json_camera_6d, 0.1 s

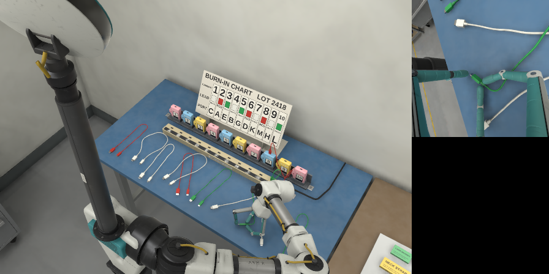R 152 372 1701, -42 60 68, 91 28 32, 28, tips 0 -37 178, 10 6 167, -11 6 168. Base. Camera 2300, -4 -66 -75
{"arm": {"position": [0.152, 0.372, 1.701], "rotation": [-0.004, -0.753, 0.658, 0.906, 0.276, 0.321], "gripper": 0.028, "thumb": [0.000, -0.037, 0.178], "index": [0.010, 0.006, 0.167], "middle": [-0.011, 0.006, 0.168]}, "base": [0.000, 0.000, 0.000]}

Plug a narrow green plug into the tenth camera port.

{"arm": {"position": [0.153, 0.372, 1.701], "rotation": [-0.003, -0.753, 0.658, 0.906, 0.277, 0.321], "gripper": 0.018, "thumb": [0.000, -0.030, 0.167], "index": [0.006, 0.003, 0.167], "middle": [-0.007, 0.004, 0.168]}, "base": [0.000, 0.000, 0.000]}
